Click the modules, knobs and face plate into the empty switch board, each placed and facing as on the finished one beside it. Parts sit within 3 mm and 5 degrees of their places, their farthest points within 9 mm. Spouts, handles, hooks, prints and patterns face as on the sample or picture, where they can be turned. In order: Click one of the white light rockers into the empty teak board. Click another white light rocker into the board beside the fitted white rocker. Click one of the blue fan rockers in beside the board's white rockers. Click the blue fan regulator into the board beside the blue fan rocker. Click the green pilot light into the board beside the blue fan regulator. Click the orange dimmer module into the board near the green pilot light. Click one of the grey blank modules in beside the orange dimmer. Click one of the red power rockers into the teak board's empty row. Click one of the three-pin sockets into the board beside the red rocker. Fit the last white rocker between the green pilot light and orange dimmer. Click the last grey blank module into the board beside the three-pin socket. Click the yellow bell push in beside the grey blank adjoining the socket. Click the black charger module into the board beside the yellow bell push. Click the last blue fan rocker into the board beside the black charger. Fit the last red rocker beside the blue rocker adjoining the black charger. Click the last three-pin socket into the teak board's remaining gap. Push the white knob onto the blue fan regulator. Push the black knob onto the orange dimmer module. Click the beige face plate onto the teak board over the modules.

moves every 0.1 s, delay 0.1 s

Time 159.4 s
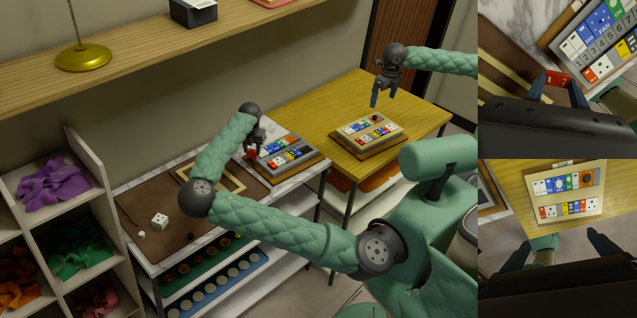C542 R643760631500600500581500559110e766728620 L511798595507599511592498462044e465734467

L561499520503521498500e510500543
L561498520503522498500e511502545
L560498519503521499500e513502545
L560499519504521499500e514503546
L553501516503517499500e514504542
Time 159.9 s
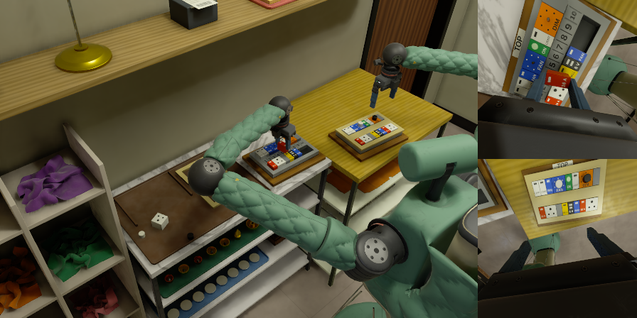C542 R643760631500600500581500559110e766728620 L541798605513598512573498432044e471733489

L543502513503512498500e513504535
L530506509502507499500
L518506505
L507503501
L502500499
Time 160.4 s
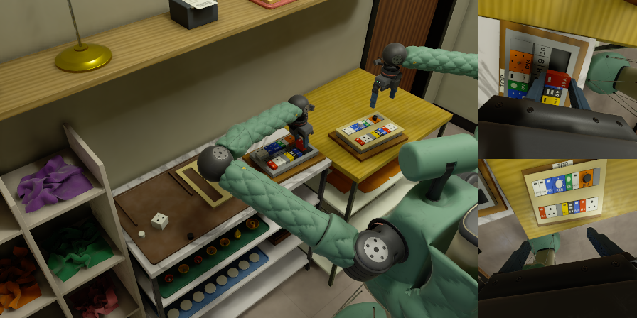C542 R643760631500600500581500559110e766727620 L561801612517598512558500419044e477733504

hold
hold
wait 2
L499498498
L498498498
L498499498
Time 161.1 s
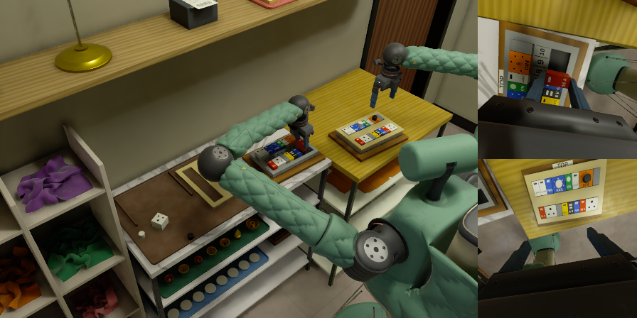C542 R643760631500600500581500559110e766727620 L561801612517598513559500419044e477733504

hold
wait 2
L500500499
L500502499
L499505499
L499507498
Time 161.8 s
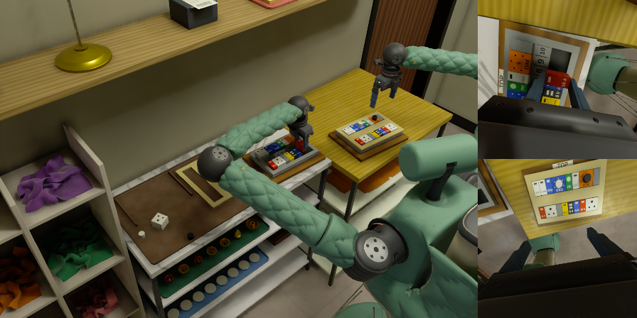C542 R643760631500600500581500559110e766727620 L561802612517598513559500419044e477734504

L500511498
L500513498
L500514499
L500515499
L500516499
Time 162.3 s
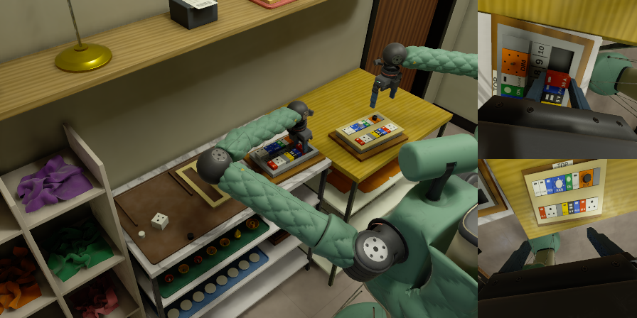C542 R643760631500600500581500559110e766727620 L561809612517598513559500419044e476737505

L500518499
L500519499499500500500e501510508
L499522498e501510508
L499519498
L499518498
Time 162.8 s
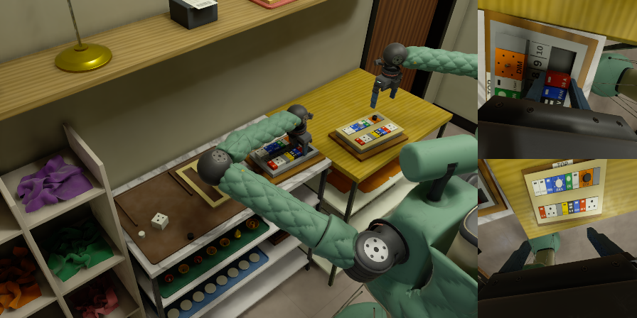C542 R643760630500600500581500559110e766727620 L561812612517598513559500419044e476739506

L499510498
L499502498
L499500498
hold
hold
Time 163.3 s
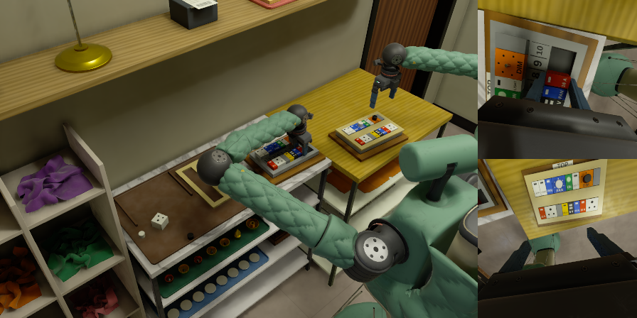C542 R642761631500600500581500559110e766727620 L561812612517598513559500419044e476739506

hold
L499499498499501500512
hold
hold
hold
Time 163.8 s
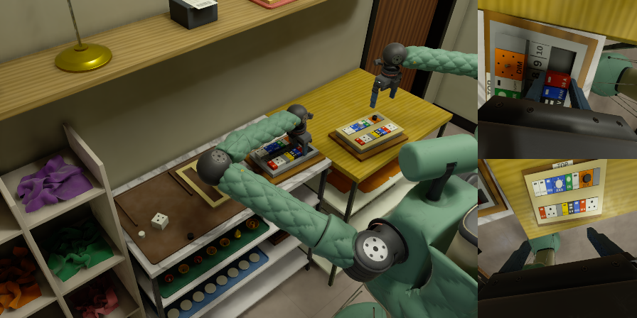C542 R643760631500600500581500559110e766727620 L561812612518598512558500419054e475739506

L500497498
L501490498
L499482498500499500503
L490473493500497500500
L479470485499493500500e495488479
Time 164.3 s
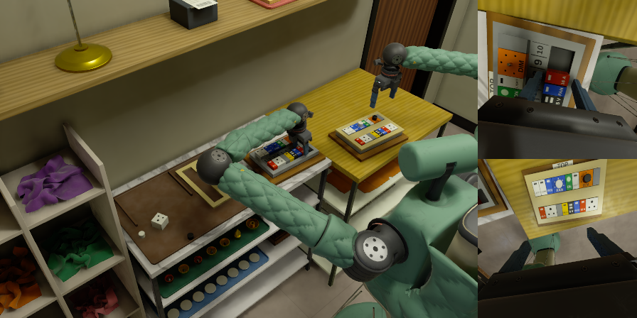C542 R643760631500600500581500559110e766727620 L561810612517598512558499419059e476737505

L464476474497486500500e489490466
L452486466496481499500e485496456
L445495463495478499500e483502451
L446498463495477499500e486503453
L446499463495477500500
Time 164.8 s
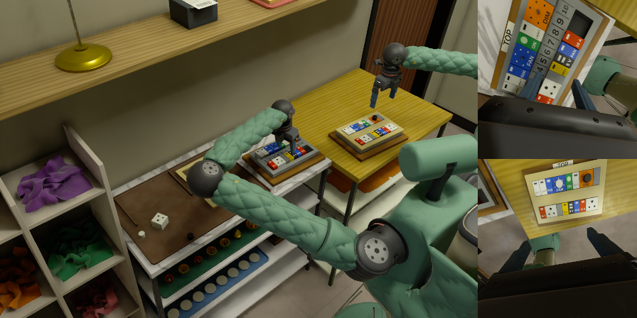C542 R642760630500600500581500559110e766727620 L541799599515598511578495437059e469733484

L447499464495477500500
L446499463495477500500e491508454
L445499462495477500500e493508454
L446498463496477501500e495508456
L445500462496477501500e496511457
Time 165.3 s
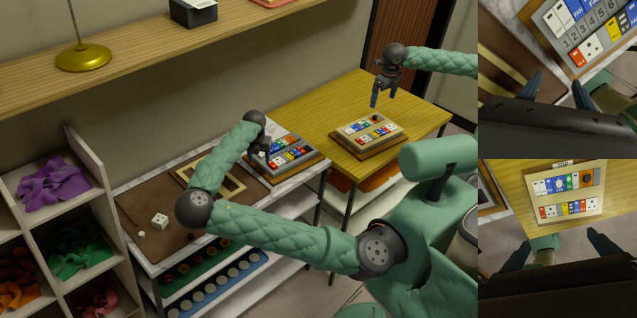C542 R643760631500600500581500559110e766728620 L515799581512599508596490472059e463736456

L446499463496477501500e497513460
L446499463496477501500e499512462
L447499464497477501500e501510464
L446499463497477501500
L445499463497477501500
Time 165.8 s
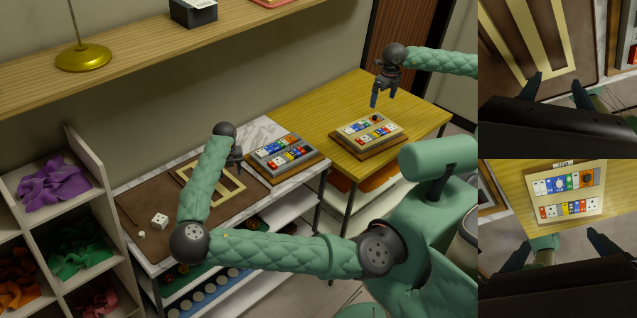C542 R642760630500600500581500559110e766728620 L486800562509599506598491515059e463742431

L445498463497477502500
L446499463497477502500e503512475
L446499463497476502500e504509477
L446498463497476502500e504509479
L447498464497477502500e503510483
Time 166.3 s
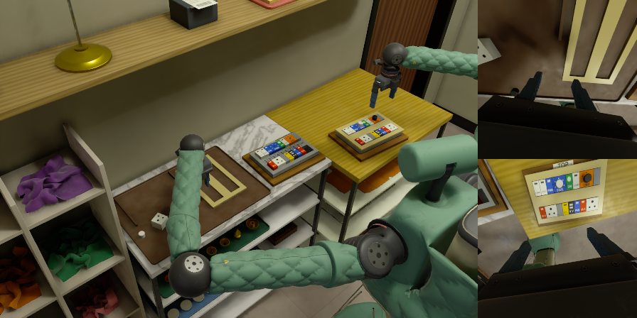C542 R642760630500600500581500559110e766728620 L454800540504600504580494559059e465750412

L447500465498477502500e503510484
L449503465498478502500e502509489
L456508470498482502500e502508490
L465513476499486502500
L480515486499492502500
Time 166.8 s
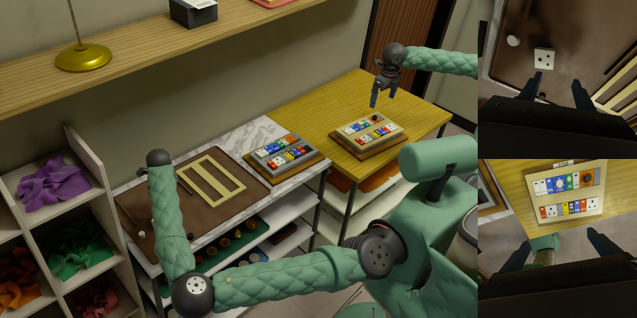C542 R642760630500600500581500559110e766728620 L428801523502600501553498585059e467757402

L491514493
L498507498500499501500
hold
L501498500500500500500
hold
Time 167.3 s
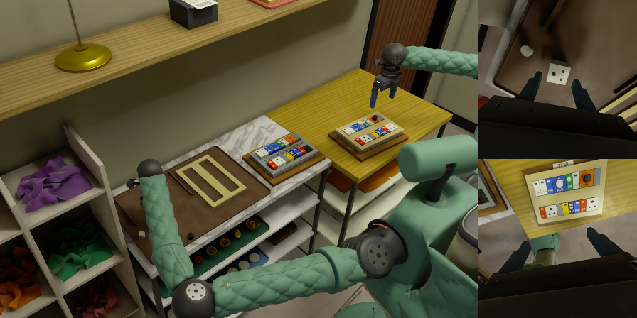C542 R642760630500600500581500559110e766728620 L420808518500600500543500590059e467759400

L502500500
L502507501
L503514501
L503516500
L502514500
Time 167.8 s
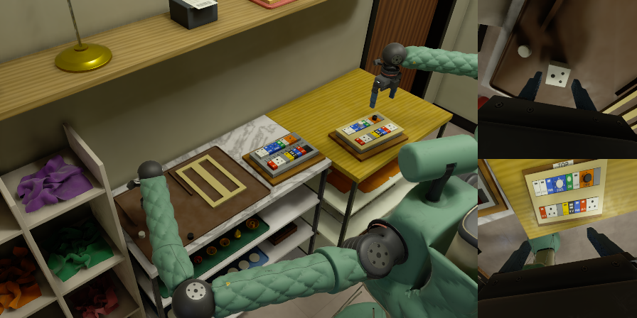C542 R642760630500600500581500559110e766728620 L420812518500600500543500590059e467760400

L501509500
L501504500500500500460
L501500500500500500460
L502498500500500500460
L502498500500500500460
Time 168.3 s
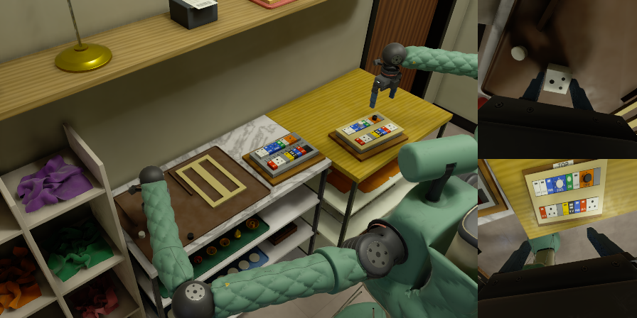C542 R642760630500600500581500559110e766728620 L420817518500600500543500590044e467761400

L501496499500500501490
L501490499500500501490
L502480500500500500490e499492506
L504467502e499487508
L509459505500502500500e499485509
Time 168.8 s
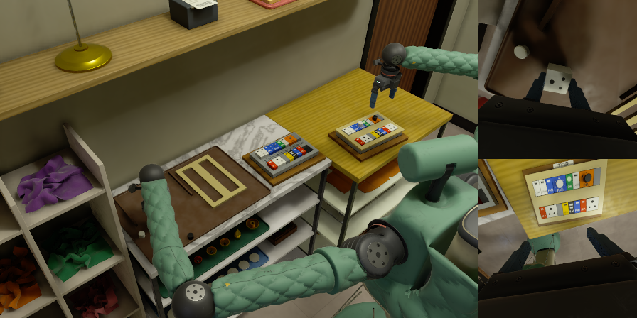C542 R642760630500600500581500559110e766728620 L420813518500600500543500590044e467761400

L525464516499509500500
L542475527499516500500
L552487534500520500500
L554495535500521500500e495484525
L554498535500522500500e495482529
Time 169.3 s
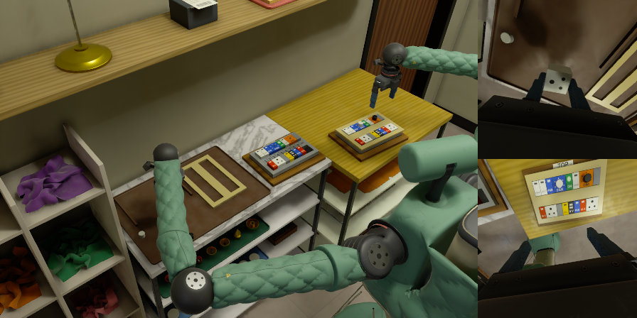C542 R642760630500600500581500559110e766728620 L436799528499600499560501580044e466754406

L554498535500522499500e495482531
L556499536501523499500e495483535
L554498535501522500500e496482537
L554498535500522500500
L554498536500522499500
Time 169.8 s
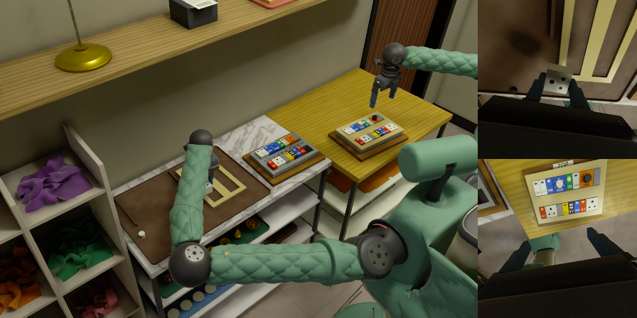C542 R642760630500600500581500559110e766728620 L464799547499600500587501549044e464745421

L555499536500523499500e498484547
L555498535501523500500e500483549
L555498535501523500500e502483551
L553498535500522499500e503486552
L553499535500522499500e505489555
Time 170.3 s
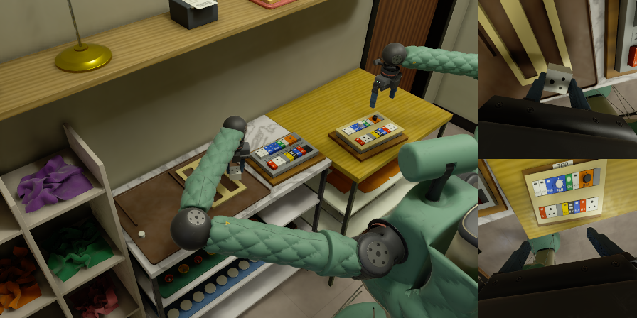C542 R642760631500600500581500559110e766728620 L493798567499600500600501509044e463735444

L553499535501522500500e507490555
L552499533501521500500e509491555
L553497534500522499500e512492558
L554498535500522499500e514494560
L552499534501522500500e516497558
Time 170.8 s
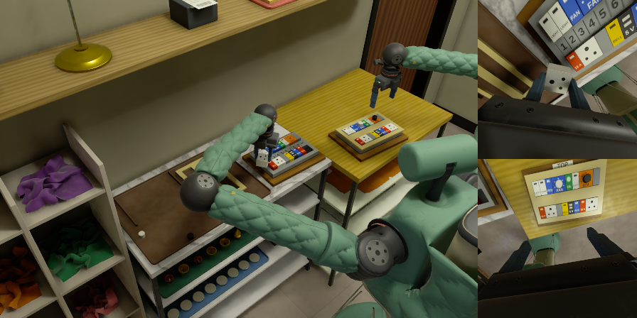C542 R643760631500600500581500559110e766728620 L521798586500600500595500468044e468729473

L552499533501522500500e518498557
L554499534500523499500e522500560
L553498534500522499500e524501558
L550500533501521500500e525504555
L546501530501518500500e524505550
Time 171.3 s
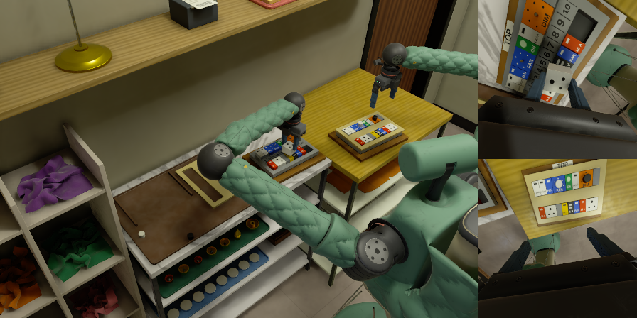C542 R643760631500600500581500559110e766728620 L550798605500600499574500433044e479726502

L539503525501513500500e522506543
L526505516501507500500e516507530
L515505509500503500500e510508520
L507503503500501499500e505506512
Le502504507
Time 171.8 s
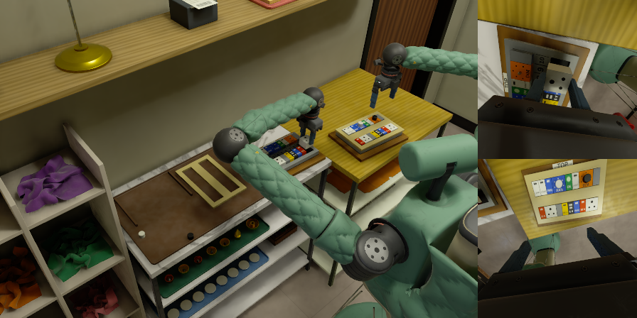C542 R643761631500600500581500559110e766727620 L568801617499600500559500419044e488727520

hold
hold
L499501498
L499503497
L499506497
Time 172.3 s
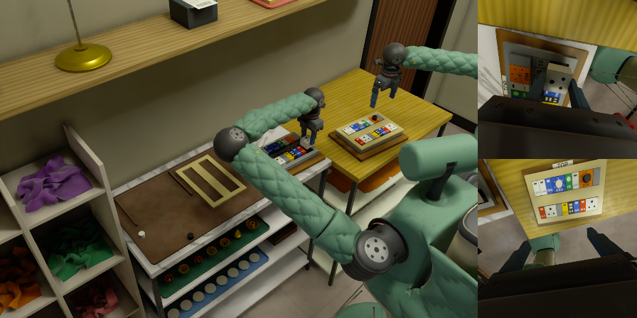C542 R643760631500600500581500559110e766727620 L568802617500600500558500419044e489728520

L499508498
L500511499
L500513499500499501500
L500514498
L500514498
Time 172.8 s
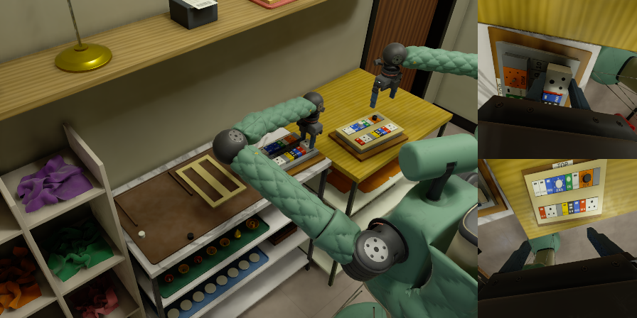C542 R643760631500600500581500559110e766727620 L568808617500600500559500419044e488730521

L499516498
L499519498500500500500
L499519498
L499520498
L499521498
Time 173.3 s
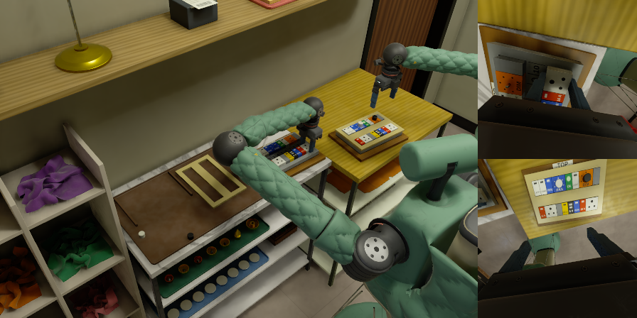C542 R643760630500600500581500559110e766727620 L568812617500600501559501419044e487733522

L499519498
L499511498
L499502498e502501503
L499501498e502501503
L499500498e502502504
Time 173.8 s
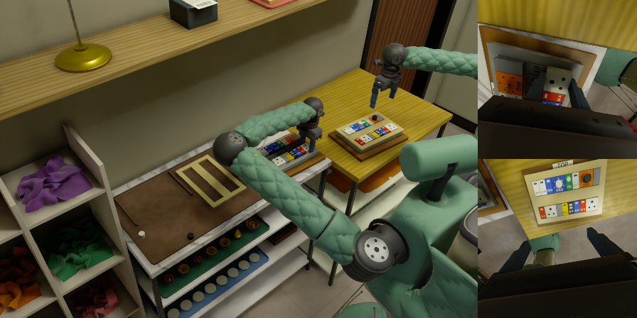C542 R643761631500600500581500559110e766727620 L568812617500600501559501419044e488733522

Le502503505
hold
L499500498499500500512
hold
hold
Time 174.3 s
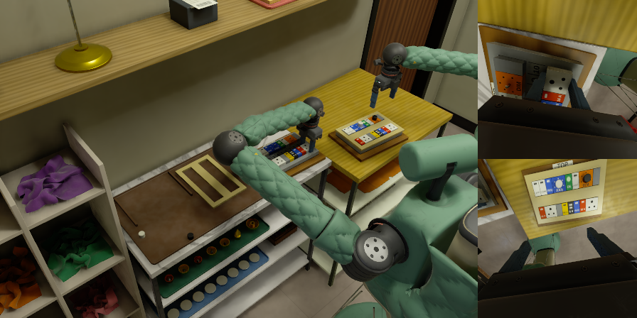C542 R643760631500600500581500559110e766727620 L568812617500600501559501419044e488732522

hold
L500497499500500500500
L500490499
L499481497500500500480
L490472491
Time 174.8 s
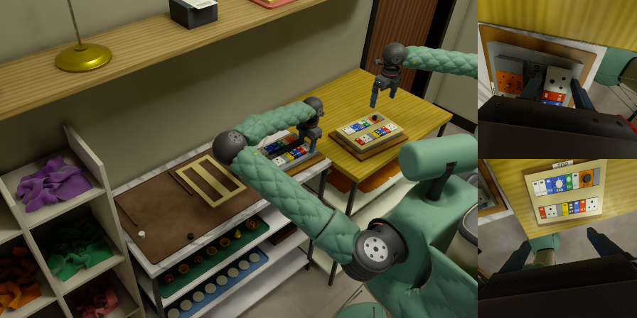C542 R642760631500600500581500559110e766727620 L568811617500600500559500419056e488732522

L478469484
L463476474e482495466
L452488466500501501500e476500457
L447495462499501502500e474506454
L444498460e474510451
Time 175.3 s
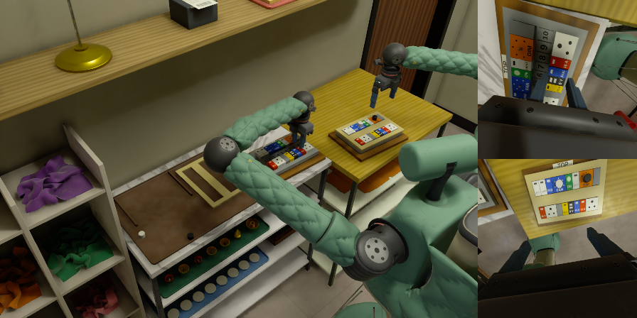C542 R642760630500600500581500559110e766727620 L554800607499600500558501419036e480728506

L445500461499501501500e476512450
L447499462499501501500e479512450
L447498462499501501500e483511451
L446499462499501502500
L445499461499501502500
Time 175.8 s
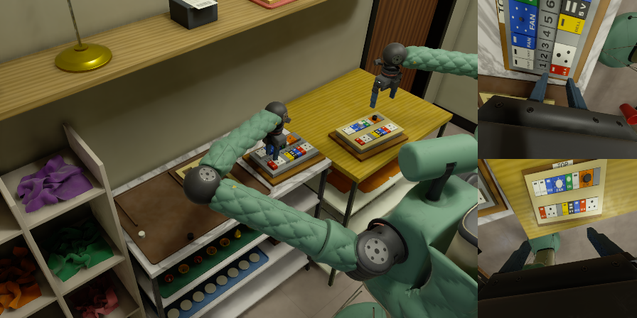C542 R643760631500600500581500559110e766728620 L525800587497600499557501418036e467733476

L446499461e489517452
L445499461499501501500e492515451
L447499462499501502500e494516455
L447499462499501502500e496516456
L445499461499501502500e498516456
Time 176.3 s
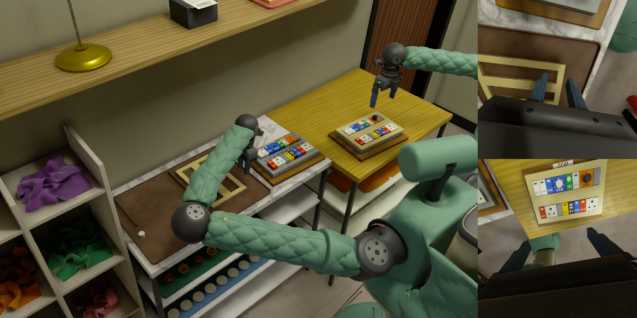C542 R642760630500600500581500559110e766728620 L496800567495600498555501417036e462741447

L446499462e500516460
L446499462498501501500e501516462
L447498462e502516466
L446498461499501502500e503517466
L446499462e504516469
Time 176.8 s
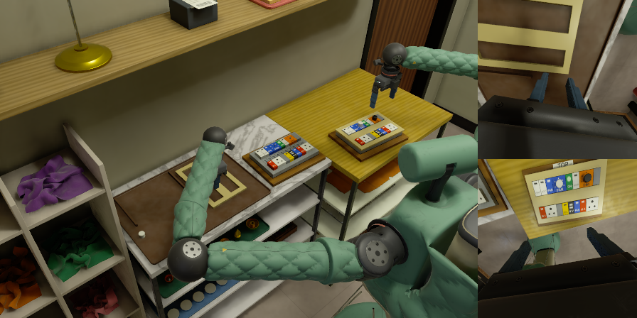C542 R642760630500600500581500559110e766728620 L466800547493600496554500416036e462750423

L447499462499501502500e504515474
L446499462e505513475
L448498463499501502500
L447498462
L447498463499501502500
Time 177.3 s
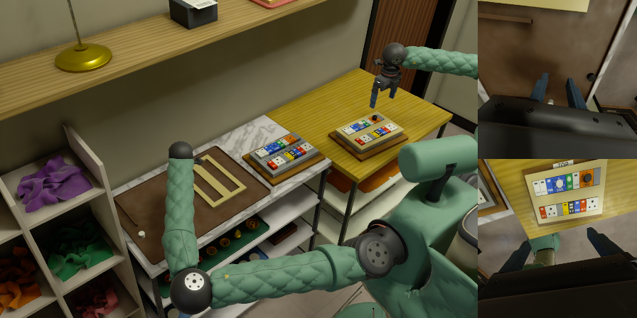C542 R642760630500600500581500559110e766728620 L437800526491599495552501415036e465758405

L447501463499501502500e503507489
L449505464499501502500e503505490
L459513471499500502500
L468521477499500502500
L481522487
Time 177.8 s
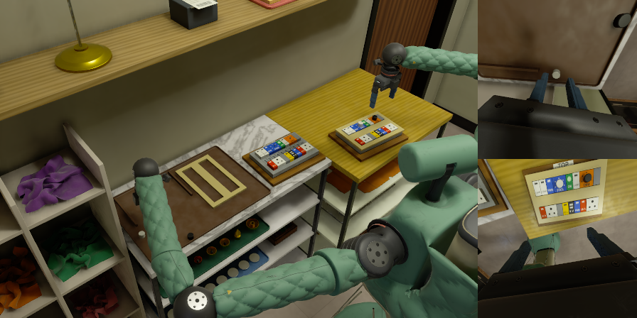C542 R642760630500600500581500559110e766728620 L410803508489599494551500414036e468764396

L493517494
L499508499
L501501500
hold
hold
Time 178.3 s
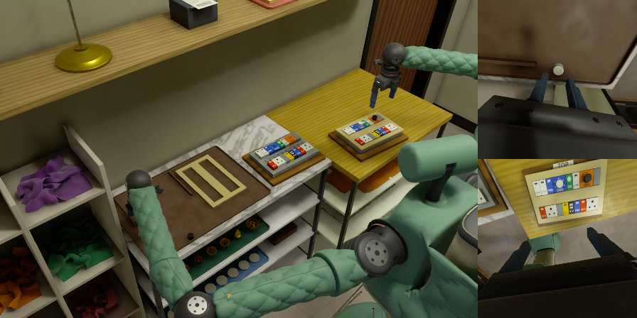C542 R642760630500600500581500559110e766728620 L405811504488599493551500414036e468766395

hold
hold
L503498500
L504497501
hold
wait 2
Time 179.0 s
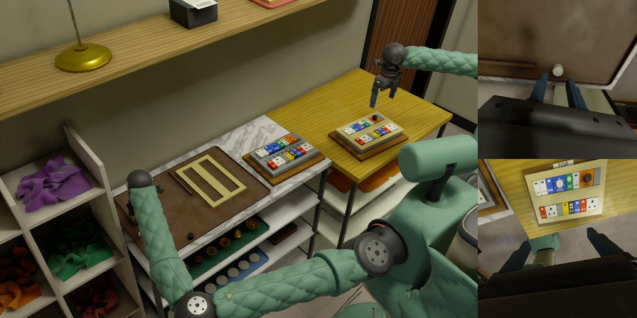C542 R642760630500600500581500559110e766728620 L405811504488599493551501414036e468766395

L500508499
L500518499499500500500
L501522499
L501517500
L501510500
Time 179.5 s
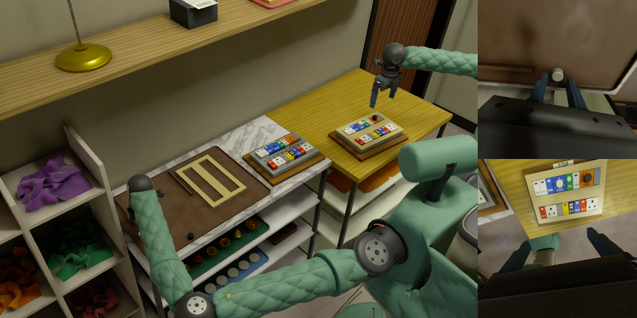C542 R642760630500600500581500559110e766728620 L405817504488599492551500414036e468768395

L501503500501500500464
L502500500
hold
hold
L501497500
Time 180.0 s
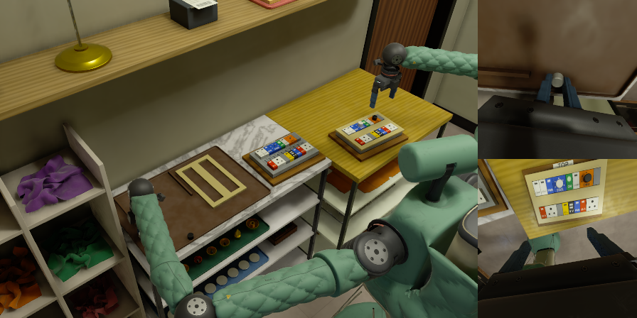C542 R642760630500600500581500559110e766728620 L405821504488599493551500414022e468769395

L501490500
L501480500
L503467501e498489507
L507458504
L518454514
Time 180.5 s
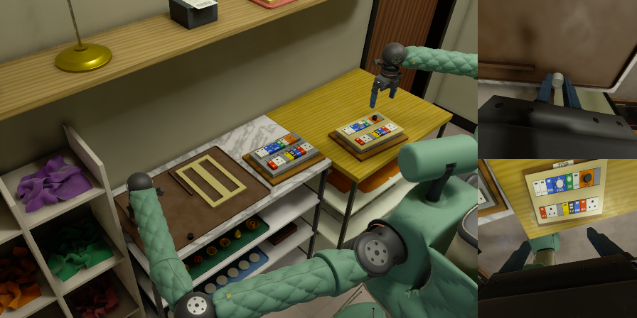C542 R642760630500600500581500559110e766728620 L405812505488599493551500414022e468767395

L529460525499500500500
L540473535
L546488540e493483525
L549496542e493482528
L548497541
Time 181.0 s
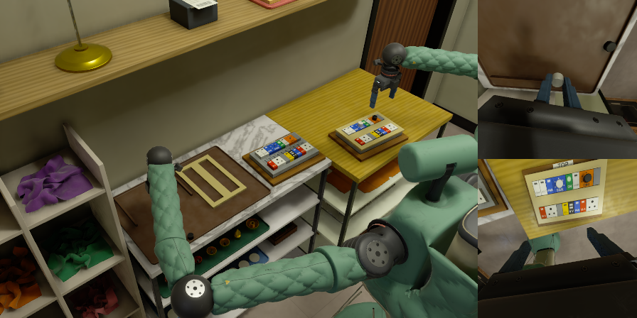C542 R642760630500600500581500559110e766728620 L424798521488599492551500414022e466760403

L549499541
L548499541
L548498542e494482538
L550498542e495480541
L549497541e495484544
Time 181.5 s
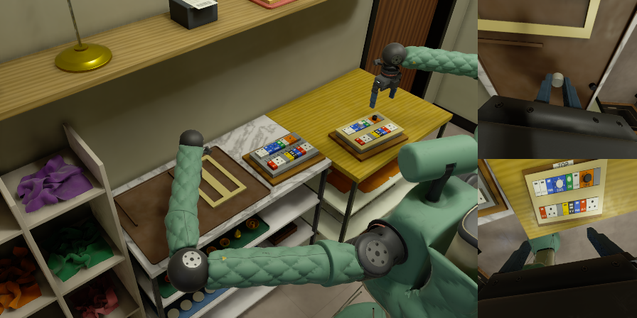C542 R642760630500600500581500559110e766728620 L446798541488599492551499414022e462752419

L548498541e496486547
L548499542e498484549
L549499542e500484551
L548498541e502485552
L547498540e504487553
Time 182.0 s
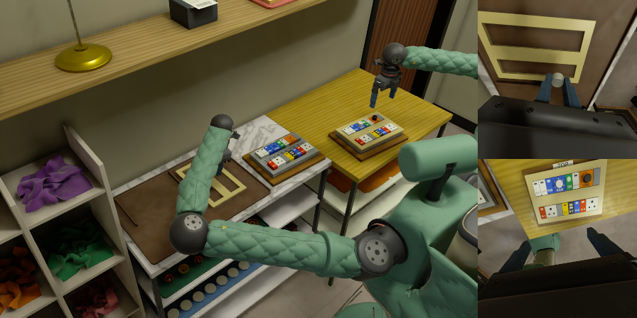C542 R642760631500600500581500559110e766728620 L474798566488599492551499414022e461743443

L548498542e506487556
L548499542e509487558
L547499541e511490557
L547499540e513492557
L548499541e515493557
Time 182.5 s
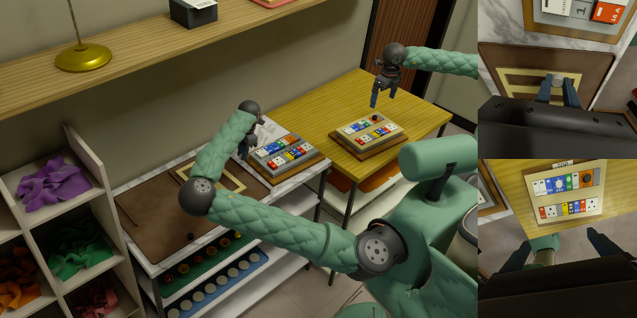C542 R643760631500600500581500559110e766728620 L500798588488599492551499414022e465735470

L546498539e518494556
L547500540e520497557
L545501539e522498555
L540504534e521500550
L532507527e518504541
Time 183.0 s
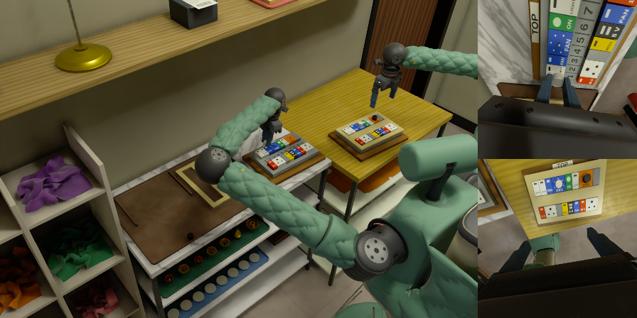C542 R643760631500600500581500559110e766728620 L523798609488599492551499414022e475730499

L521509517e512507529
L512511508e507509519
L504507502
hold
hold
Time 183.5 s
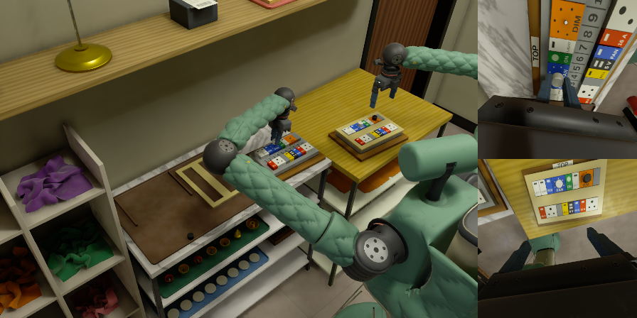C542 R642760631500600500581500559110e766727620 L533804617488599492551500414022e481732510

hold
hold
hold
L498499498
hold
hold
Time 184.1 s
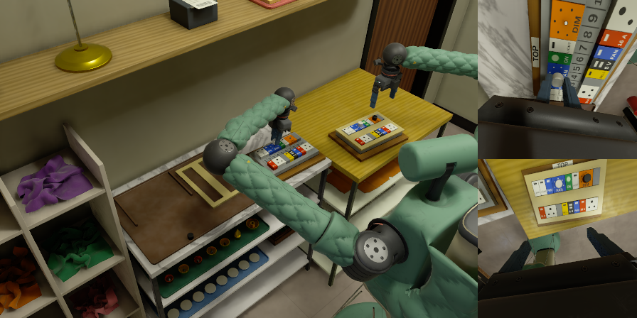C542 R643760631500600500581500559110e766728620 L533803617488599492551500414022e481732510

hold
L499500498
L499501498501500500500
L499503498
L500505499
L500507499
